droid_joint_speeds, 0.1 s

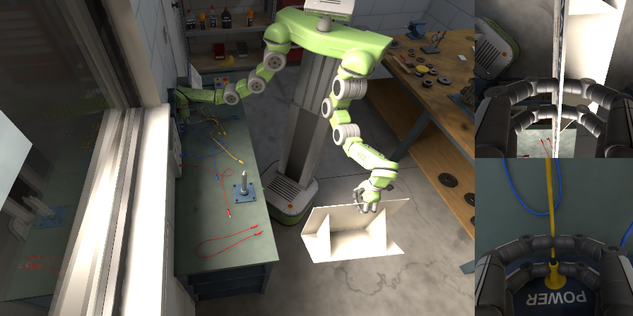R joints 56 29 14 50 145 111 44, 385 -645 47, 4 -3 -100, 72 69 1, 0, tips 19 -6 129, 18 5 129, -18 10 129, -18 -11 129. L joints 46 -18 90 45 110 159 -70, 366 492 241, 0 1 -100, 70 72 1, 0, tips 18 13 129, 18 -2 128, -18 -2 129, -18 13 129. Torso joints 756. Base. Camera 1126 437 1250, -48 -41 -78, -64 77 -1

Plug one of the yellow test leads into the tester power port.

[0.00, 0.00, 0.00, 0.00, 0.00, 0.00, 0.00, 1.00, -0.003, -0.103, 0.066, 0.000, 0.135, 0.111, 0.000, 0.110, 0.095, 0.000, -0.115, 0.096, 0.00, 0.00, 0.00, 0.00, 0.00, 0.00, 0.00, 1.00, 0.000, 0.000, 0.000, 0.000, 0.000, 0.000, 0.000, 0.000, 0.000, 0.000, 0.000, 0.000, 0.000, 0.000, 0.000, 0.00]
